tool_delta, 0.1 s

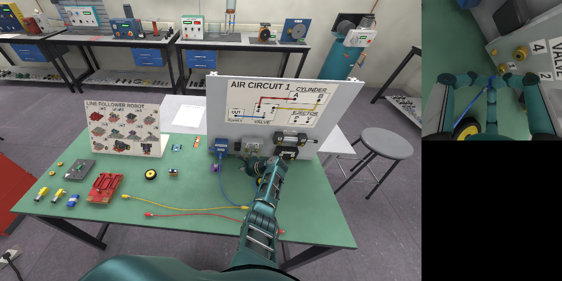R 212 722 541, 8 67 74, 89 -38 25, 10, tips 0 -16 137, 8 5 135, -13 7 137. Base. Head 41 46. Camera 772, 0 72 70, 100 0 0

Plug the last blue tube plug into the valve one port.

R506505507500500500490t500508494i500500501m507493493 B500500500
